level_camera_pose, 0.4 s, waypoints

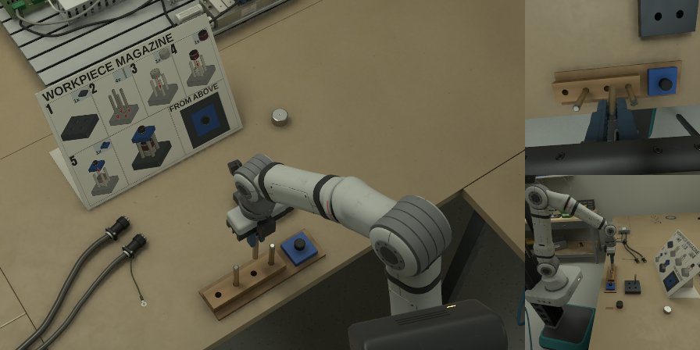R 20 1553 868, 0 100 0, 83 0 56, 11. Camera 1702, 2 84 55, 100 -2 0
R505888467500600500583500556011

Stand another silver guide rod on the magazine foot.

R510887506500600500583500556000
